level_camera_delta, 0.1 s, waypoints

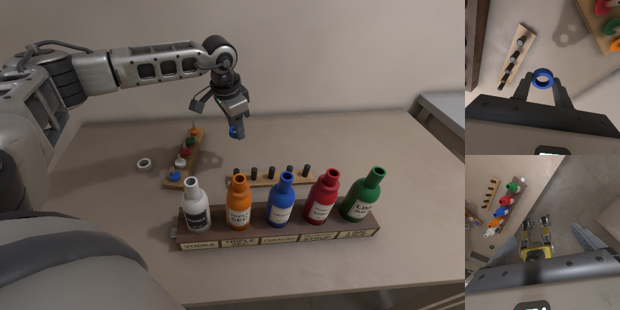R 324 -2 93, 0 100 0, 81 0 -59, 110. L 11 381 479, 19 98 9, -42 -1 91, 41. Base. Head 36 45. Camera 1300, 0 71 71, 100 0 0

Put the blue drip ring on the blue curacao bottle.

R500500499 L523470449500501500490 B500500500 E499500
